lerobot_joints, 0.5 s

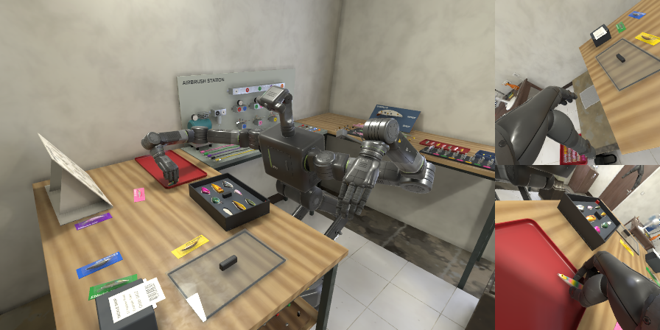R joints 105 53 -81 68 124 -98 -87, 544 -321 19, 0 0 -100, -30 95 0, 4, tips 15 33 124, 16 60 125, 6 44 73, -10 40 64, -21 39 58. L joints 80 105 -22 110 100 -94 22, 351 491 218, 0 0 -100, -98 -17 0, 96, tips 15 12 123, 21 -106 124, 4 -106 125, -13 -107 122, -28 -104 102. Torso joints 128. Base. Camera 983 813 625, -57 -71 -41, -78 63 0
{"right_j1.pos": 104.6, "right_j2.pos": 53.3, "right_j3.pos": -81.1, "right_j4.pos": 68.5, "right_j5.pos": 123.9, "right_j6.pos": -98.1, "right_j7.pos": -87.2, "right_grip.pos": 4, "right_thumb_x.pos": 15.0, "right_thumb_y.pos": 32.8, "right_thumb_z.pos": 123.9, "right_index_x.pos": 15.7, "right_index_y.pos": 59.8, "right_index_z.pos": 125.3, "right_middle_x.pos": 6.2, "right_middle_y.pos": 43.6, "right_middle_z.pos": 73.1, "right_ring_x.pos": -9.8, "right_ring_y.pos": 40.4, "right_ring_z.pos": 64.5, "right_little_x.pos": -21.4, "right_little_y.pos": 38.8, "right_little_z.pos": 58.1, "left_j1.pos": 80.0, "left_j2.pos": 105.3, "left_j3.pos": -21.6, "left_j4.pos": 110.1, "left_j5.pos": 99.6, "left_j6.pos": -94.1, "left_j7.pos": 21.6, "left_grip.pos": 100, "left_thumb_x.pos": 15.1, "left_thumb_y.pos": 12.0, "left_thumb_z.pos": 123.1, "left_index_x.pos": 21.1, "left_index_y.pos": -105.7, "left_index_z.pos": 124.2, "left_middle_x.pos": 4.0, "left_middle_y.pos": -106.2, "left_middle_z.pos": 125.3, "left_ring_x.pos": -12.5, "left_ring_y.pos": -106.9, "left_ring_z.pos": 121.6, "left_little_x.pos": -28.1, "left_little_y.pos": -104.4, "left_little_z.pos": 102.2, "t1.pos": 127.9, "forward.pos": 0.0, "left.pos": 0.0, "turn_left.pos": 0.0}

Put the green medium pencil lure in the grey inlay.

{"right_j1.pos": 111.9, "right_j2.pos": 54.1, "right_j3.pos": -80.4, "right_j4.pos": 77.2, "right_j5.pos": 125.4, "right_j6.pos": -92.1, "right_j7.pos": -65.2, "right_grip.pos": 0, "right_thumb_x.pos": 16.1, "right_thumb_y.pos": 39.5, "right_thumb_z.pos": 121.9, "right_index_x.pos": 16.6, "right_index_y.pos": 53.7, "right_index_z.pos": 123.4, "right_middle_x.pos": 6.3, "right_middle_y.pos": 43.8, "right_middle_z.pos": 67.2, "right_ring_x.pos": -9.7, "right_ring_y.pos": 40.4, "right_ring_z.pos": 58.5, "right_little_x.pos": -20.0, "right_little_y.pos": 39.8, "right_little_z.pos": 53.9, "left_j1.pos": 80.2, "left_j2.pos": 105.5, "left_j3.pos": -22.4, "left_j4.pos": 110.4, "left_j5.pos": 99.5, "left_j6.pos": -93.7, "left_j7.pos": 21.6, "left_grip.pos": 100, "left_thumb_x.pos": 15.1, "left_thumb_y.pos": 12.0, "left_thumb_z.pos": 123.1, "left_index_x.pos": 21.1, "left_index_y.pos": -105.7, "left_index_z.pos": 124.2, "left_middle_x.pos": 4.0, "left_middle_y.pos": -106.2, "left_middle_z.pos": 125.3, "left_ring_x.pos": -12.5, "left_ring_y.pos": -106.9, "left_ring_z.pos": 121.6, "left_little_x.pos": -28.1, "left_little_y.pos": -104.4, "left_little_z.pos": 102.2, "t1.pos": 129.9, "forward.pos": -0.1, "left.pos": 0.1, "turn_left.pos": 0.0}
